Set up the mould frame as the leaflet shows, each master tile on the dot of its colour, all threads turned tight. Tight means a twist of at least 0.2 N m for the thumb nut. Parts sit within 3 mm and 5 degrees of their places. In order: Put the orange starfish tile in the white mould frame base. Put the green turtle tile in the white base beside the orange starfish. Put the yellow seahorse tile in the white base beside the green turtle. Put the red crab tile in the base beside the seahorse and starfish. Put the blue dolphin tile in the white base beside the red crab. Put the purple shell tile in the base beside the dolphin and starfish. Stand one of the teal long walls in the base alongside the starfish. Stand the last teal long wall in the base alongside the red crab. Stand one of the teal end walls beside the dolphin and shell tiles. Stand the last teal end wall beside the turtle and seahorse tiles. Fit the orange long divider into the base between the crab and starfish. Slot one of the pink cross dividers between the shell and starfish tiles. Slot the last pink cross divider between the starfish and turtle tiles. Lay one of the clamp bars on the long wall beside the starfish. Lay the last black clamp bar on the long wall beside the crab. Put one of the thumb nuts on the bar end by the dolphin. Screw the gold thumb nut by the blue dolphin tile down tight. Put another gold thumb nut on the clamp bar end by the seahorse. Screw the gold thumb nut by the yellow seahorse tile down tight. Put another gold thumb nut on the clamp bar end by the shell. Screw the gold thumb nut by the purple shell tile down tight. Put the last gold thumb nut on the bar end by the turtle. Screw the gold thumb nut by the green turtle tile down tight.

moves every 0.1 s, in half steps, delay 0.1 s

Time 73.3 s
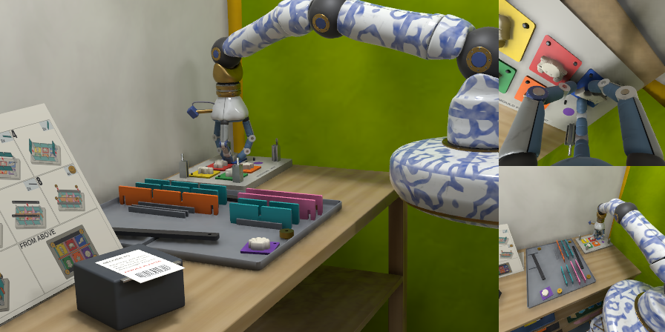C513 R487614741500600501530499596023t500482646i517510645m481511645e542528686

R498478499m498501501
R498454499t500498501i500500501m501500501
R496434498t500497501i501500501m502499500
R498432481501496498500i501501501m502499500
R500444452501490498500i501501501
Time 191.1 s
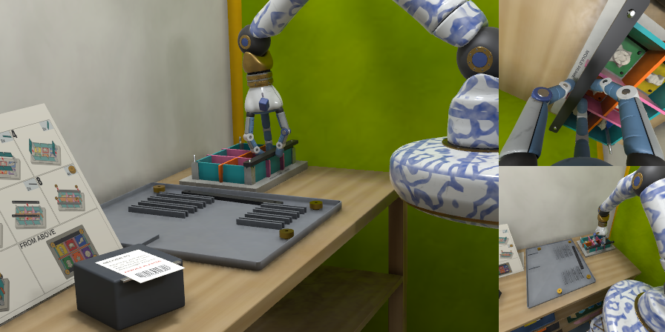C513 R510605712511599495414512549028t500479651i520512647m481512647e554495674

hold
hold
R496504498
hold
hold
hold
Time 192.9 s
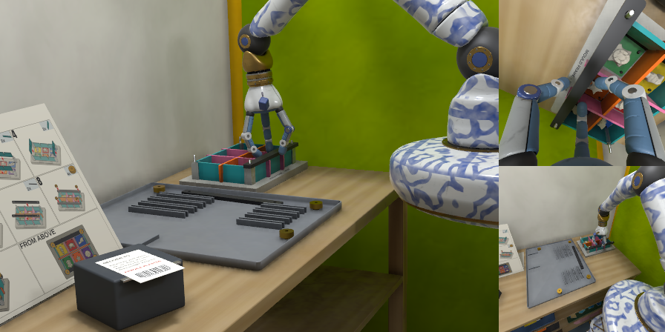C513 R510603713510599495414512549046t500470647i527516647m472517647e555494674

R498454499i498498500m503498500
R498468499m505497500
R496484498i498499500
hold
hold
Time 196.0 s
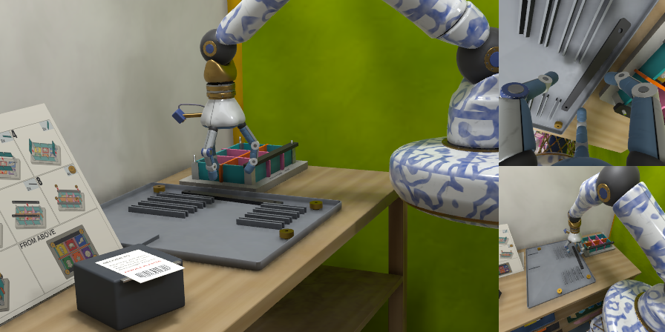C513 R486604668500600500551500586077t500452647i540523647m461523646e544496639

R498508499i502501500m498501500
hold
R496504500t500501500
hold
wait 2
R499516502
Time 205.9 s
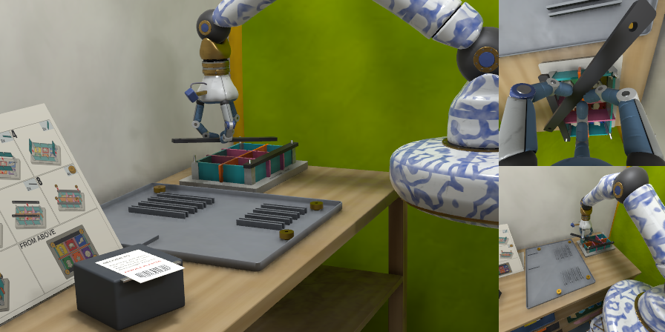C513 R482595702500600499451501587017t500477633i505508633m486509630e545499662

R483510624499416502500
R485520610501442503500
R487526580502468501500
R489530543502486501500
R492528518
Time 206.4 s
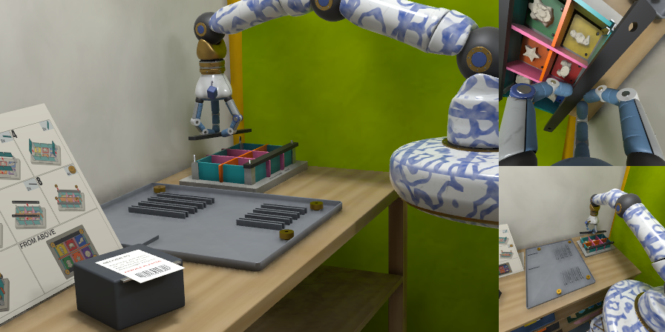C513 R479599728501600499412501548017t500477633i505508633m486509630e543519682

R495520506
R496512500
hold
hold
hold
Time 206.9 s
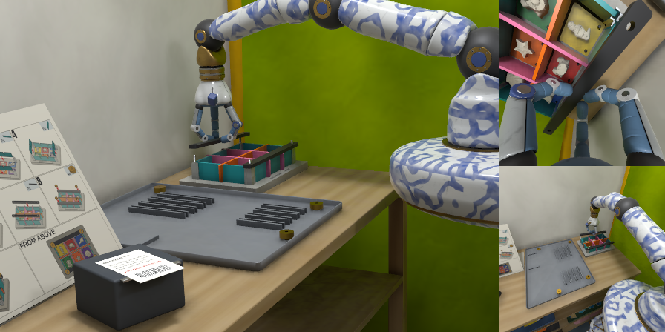C513 R478602729500600500412501547017t500477633i505508633m486509630e542523684

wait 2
R495504497502500501500
R493504497504498500500
R492504494507496499500
R493506492507496499500
R493506492506498501500
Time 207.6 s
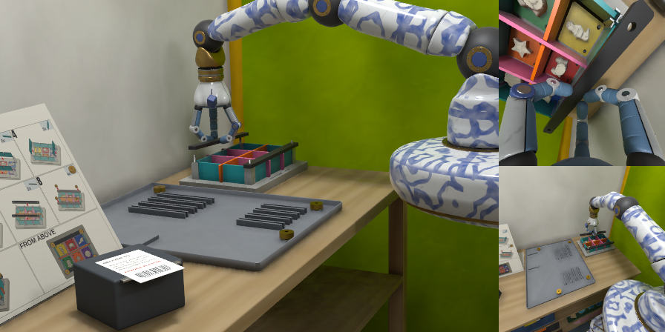C513 R478603729500600503411499546017t500477633i505508632m486509630e542522682

R494506495504498500500
R495504497504498500500
R495504497
hold
hold
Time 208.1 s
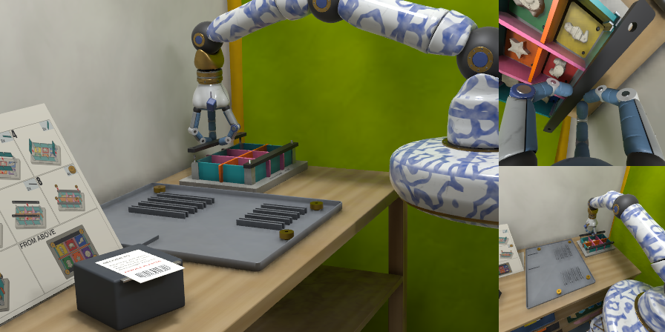C513 R477603728500600506411497545017t500477633i505508632m486509630e542520680

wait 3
R496508498503500497500
R495512496506498496500
R495514496
R498512499
R497510501
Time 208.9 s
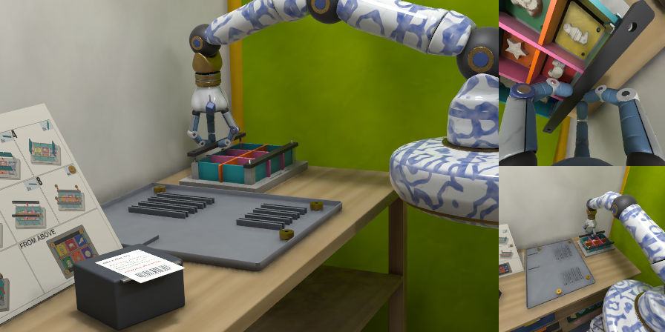C513 R477604727501600509410497544017t500477633i505508632m486509630e541520679

hold
hold
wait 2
R498512499
R498518499
R498520499
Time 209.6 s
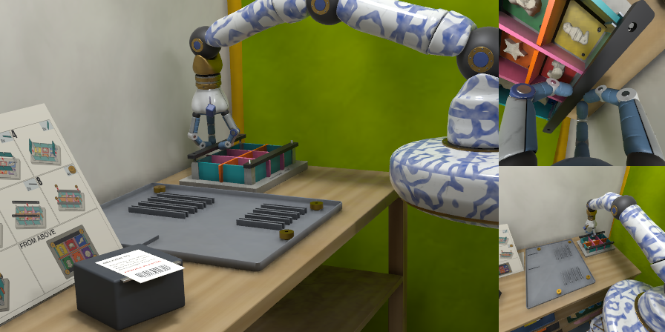C513 R477606727501600509410497544017t500477633i505508633m486509630e540521679

R498514499
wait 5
Rt500503499i498496498
Rt500499500i499500500
Ri501500500m499501500
Rt500498500i502501500m498501500
Rt500498500i503501500m497502500
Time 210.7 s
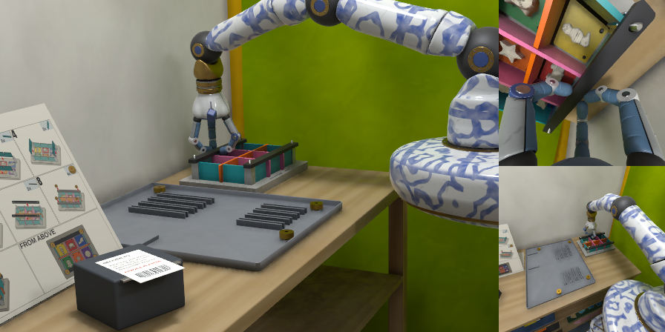C513 R477608727501600509410497544018t500475633i505509633m486509630e540521679

R496504500t500497500i503501500m497502500
Rt500495500i512504500m493503502
Rt500498500i515504500m495503502
R497496501t500501500m496502502
R497482501t500503500i507501500
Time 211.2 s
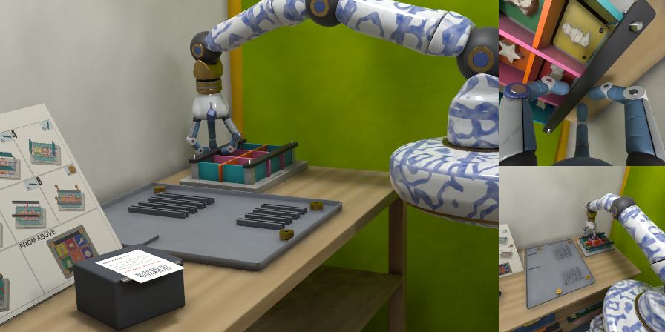C513 R477608727501600509410497544032t500471633i515512632m480512631e540522679

R498462499
R496442498m499500501
R496438500
R496452500
R497472501
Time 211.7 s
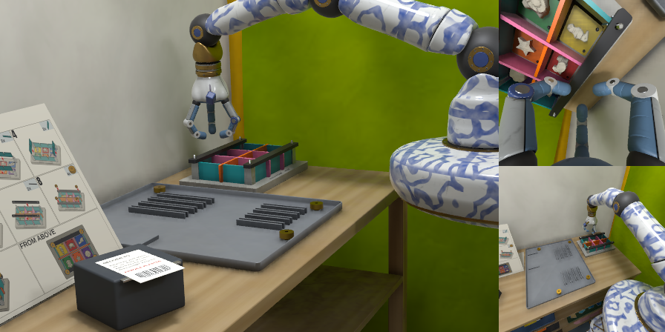C513 R477597727501600509410497544036t500474633i522513633m478513633e542517678

R498490499
hold
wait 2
R496502500t500498502i502501502m498501502
Rt500487509i513507510m488507510
Rt500469515i530517516m470517516
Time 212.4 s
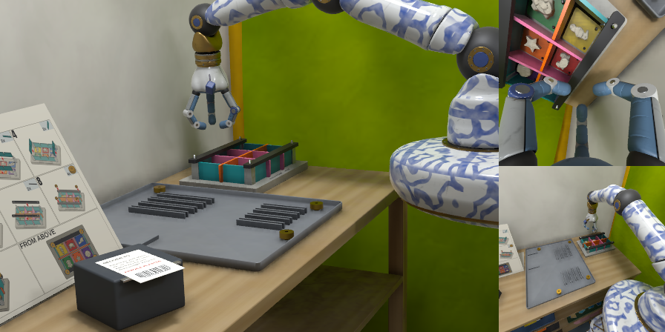C513 R477593727501600509410497544036t500473633i522514633m477513633e542515678

Rt500453512i540522512m460523512
Rt500463505i535520504m465520504
Rt500475498i522512498m478513498
hold
hold
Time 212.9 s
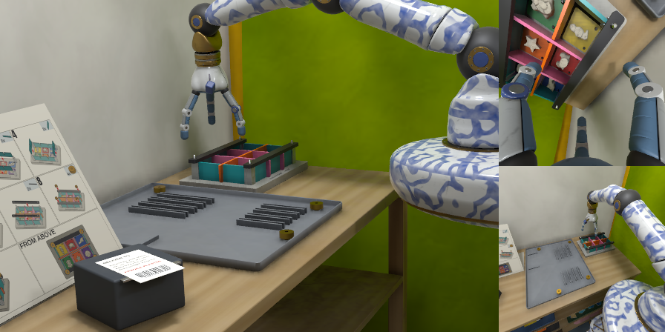C513 R477593727501600509410497544139t500423648i568539648m432539648e542515678

hold
R505504485500498500500t500510500i495498500m505497500
R518504466500494500500t500513500i490495500m510494500
R537502440500478500500t500512500i490494500
R551502418498456499500t500507499i491495499m508495499
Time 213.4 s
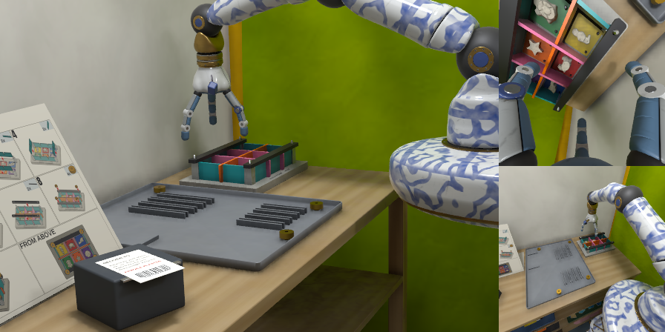C513 R479593724501600509409497542133t500427647i565538647m435538648e544510676

R561500405496428498500t500505499i491495499m508495499
R564502400496404498500t500505500i490494500m509495500
R566502400496392498500t500505500i490494500m510495500
R566502400495390496500t500507500i489494500m510494500
R566502400496390494500t500507500i490494500m510494500
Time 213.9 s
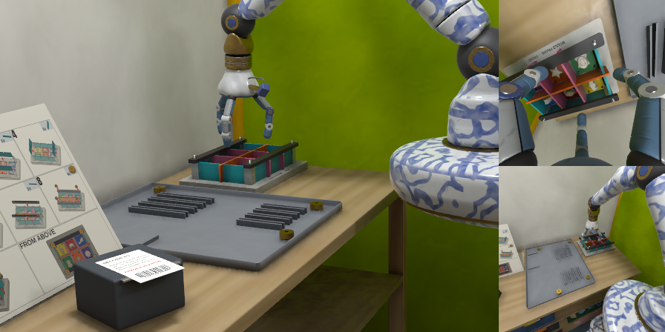C513 R495593701495600507403497477105t500437646i550529647m448530647e559487668

R563504401496392494500t500508500i490494500m510494500
R565504402496390494500t500508500i490494500m510494500
R565502402498390495500t500508500i490494500m510494500
R563502401499390493500t500508500i490494500m511494500
R563506401499392493500t500511500i490494500m511494500
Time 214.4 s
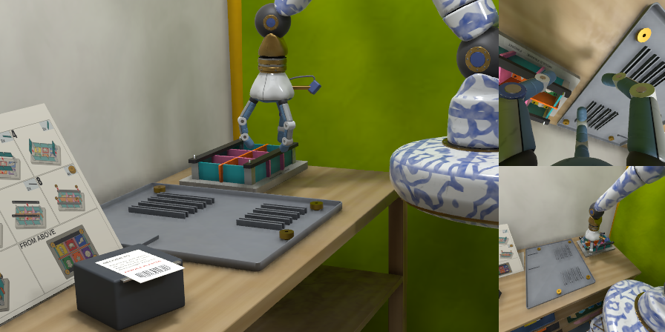C513 R512592676495600500465499406073t500449646i535520647m463521647e573476664

R563514401501396494500t500512500i490494500m511494500
R561526407500406496500t500512500i496498500m505497500
R548548425500434496500t500512500i496498500m505497500
R531564446499460497500i499500500m501499499
R513562471499482497500t500502499i493496498m507496498
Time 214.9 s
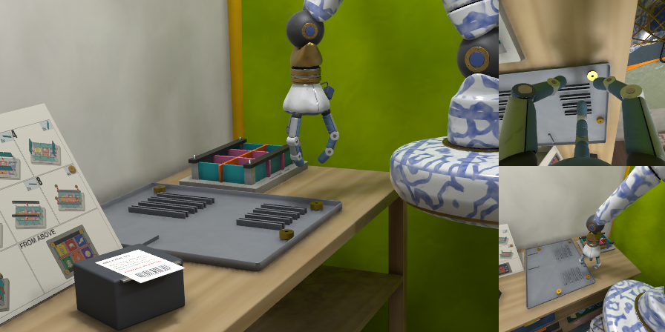C513 R529597652499600500547500412044t500467646i525514647m475514647e578472658

R503546488t500501500i499499500m501499500
R499530497t500501500i499499500m501500500
R498518499t500505500i497498499m503498499
Rt500503500i501501500m499501500
Ri498499499m502499499
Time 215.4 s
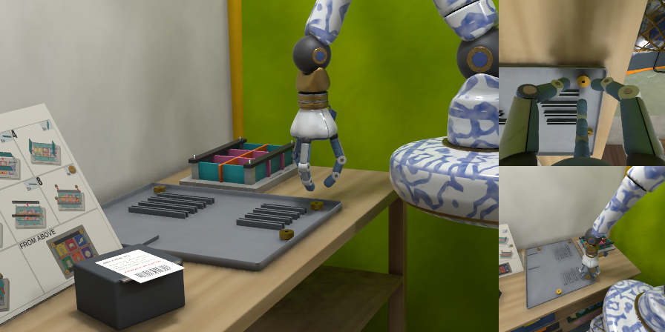C513 R531607648500600499554499416035t500472646i521512646m479512646e570476659

Ri502501501m498501501
R496504498i502501501m498501501
Rt500501500
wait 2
R498516495
R499530493
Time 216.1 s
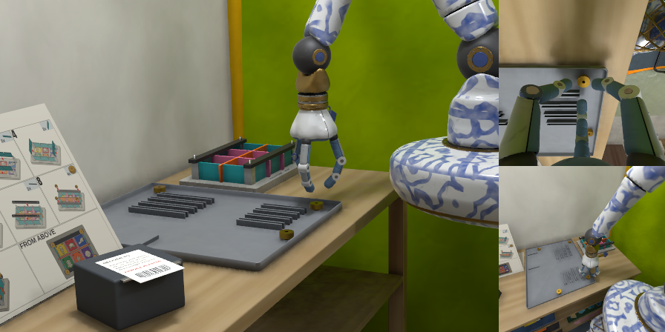C513 R531607648500600499554499416035t500474646i522513647m478513647e570476659

R498540490
R498542490
R499538493
R497528497
R498518499
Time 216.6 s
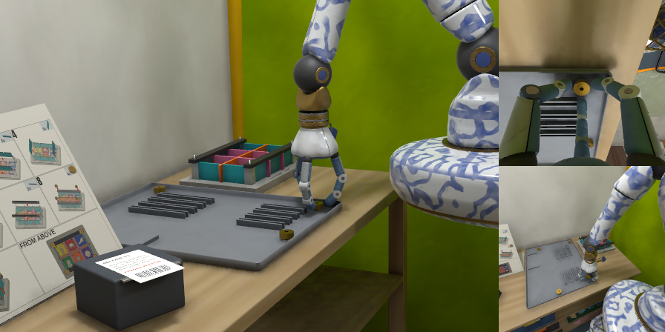C513 R531616646501600499554499416035t500474646i522513647m478513647e562480658

R496512500
hold
R498506499
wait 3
Rt500504500i496498500m504498500
hold
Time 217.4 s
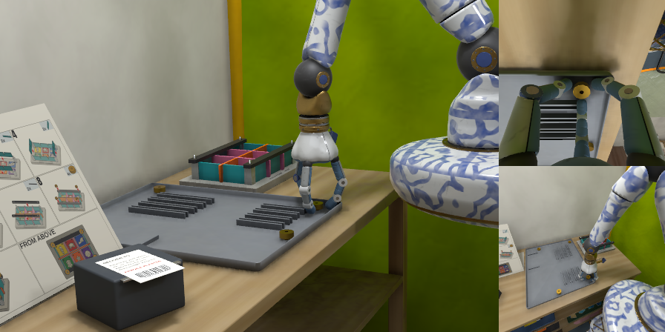C513 R531618646500600499554499416035t500474646i522513646m478513646e561482657

Rt500504500i496498500
Rt500504500i496498500m504498500
Rt500504500i496498500m504498500
Rt500499500m504498500
Ri501500500m504497500
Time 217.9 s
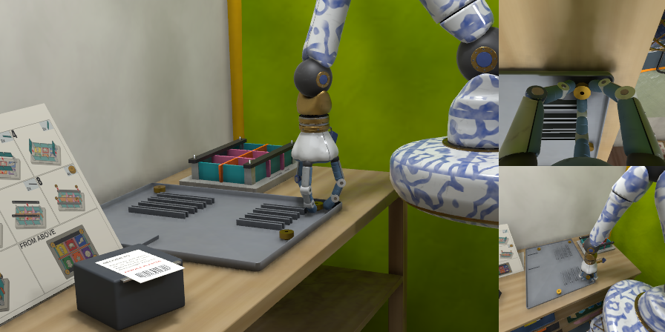C513 R531618646500600499554499416024t500480646i518511647m483510647e561482657

R496506498t500503499i496498498m503498498
Rt500508497i492495496m507496496
Rt500510496i488493494m510494494
R498496499
R498480499t500508497i489494495
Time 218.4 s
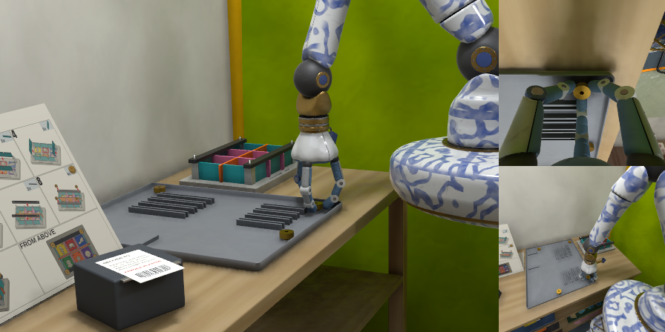C513 R531618646500600500554499416021t500481646i517510646m485509646e561482657

R497454501
R495426506
R490412522
R482414544500502500500
R471432573
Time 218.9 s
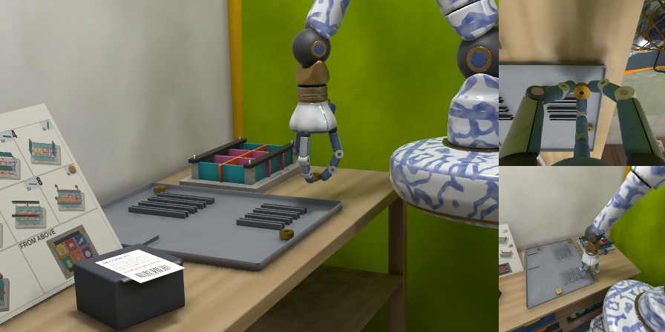C513 R530601649500600500554500416021t500481646i517510646m485508645e573474659

R461462599501504498500e527496528
R454486613499504497500m510496496
R452498619500504500500
R453502621500506500500
R453504621502506501500
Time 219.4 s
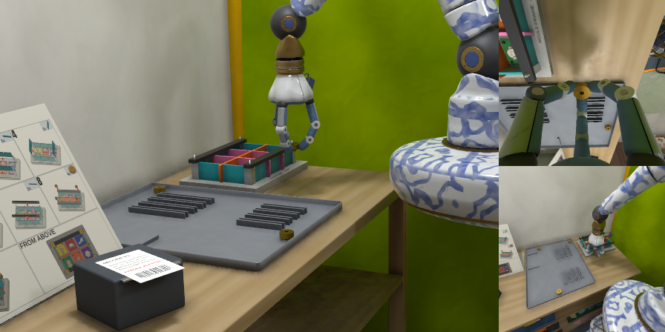C513 R520593676500600499551499414021t500481646i517510646m485509646e578475668

R451504621502504501500
R451504621502504501500
R453504621502506501500
R453504621502506501500
R453504621502506501500
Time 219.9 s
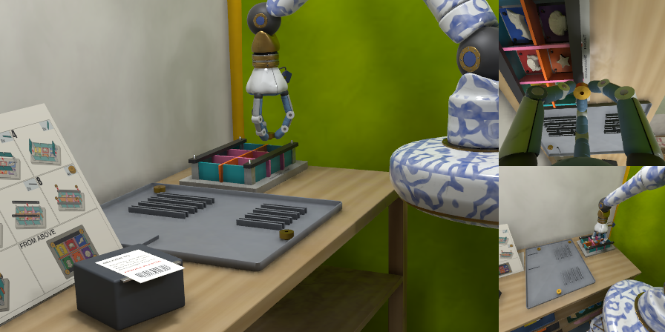C513 R509593708500600499547499412021t500481646i517510646m485509646e572486683

R451504621502506501500
R452504619
R454504620502504501500
R457508612502504501500
R462512597
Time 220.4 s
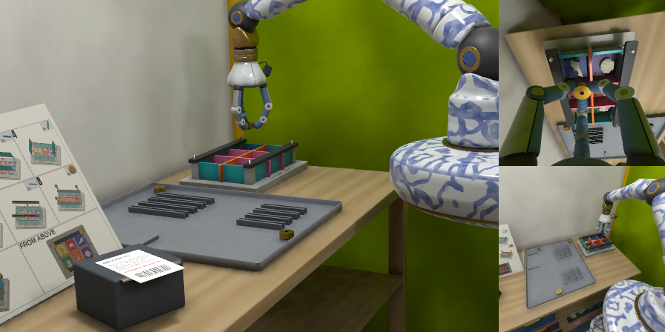C513 R497593739501600499543499410021t500481646i517510646m485509646e563506697

R470518570502502501500
R481520542
R489520519
R492516507
R495512502
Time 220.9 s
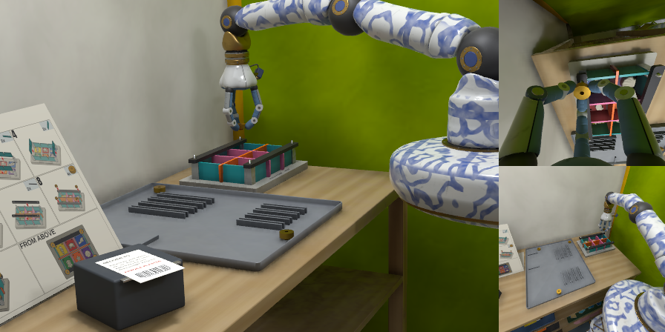C513 R493597752500600499543499410021t500481646i517510646m485509646e554528700

hold
hold
hold
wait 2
R495510496
R497516492
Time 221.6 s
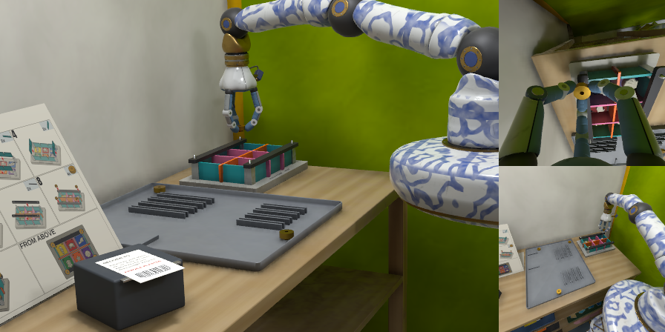C513 R492598752500600500543500410021t500481646i517510646m485509646e554529700

R496518494
R496518498
R496518500
R497514501
hold
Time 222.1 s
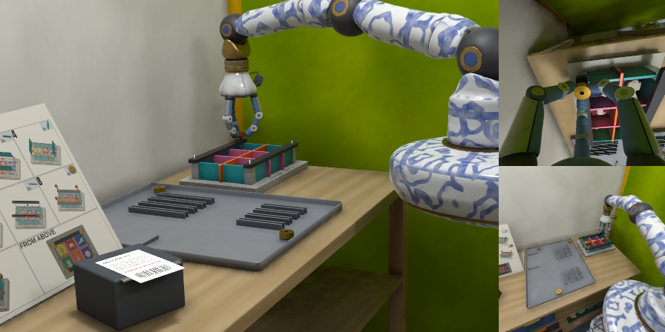C513 R492602751500600500543500410021t500481646i517510646m485509646e554529701

hold
hold
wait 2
R496504498500544500500
R496504498500588500500
R496504498501608498500
